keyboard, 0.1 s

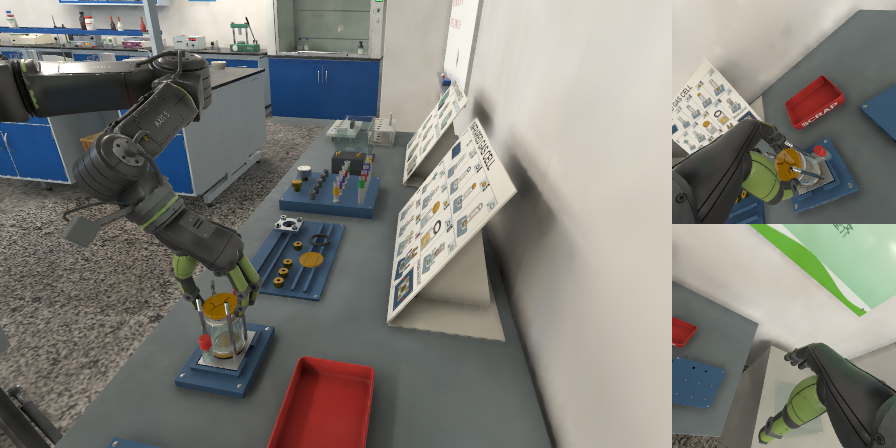R -297 44 42, 0 100 0, 90 0 -44, 96, tips 15 -12 123, 21 106 124, 4 106 125, -13 107 122, -28 104 102. L -158 359 424, 2 100 5, -100 2 9, 44, tips 15 -17 124, 23 -76 125, 7 -77 125, -10 -40 64, -21 -39 57. Base. Camera 467, 1 48 88, 100 -1 0

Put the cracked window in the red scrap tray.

L> r7 x15 index 1 2 0 middle -1 2 1 ring 0 0 -2
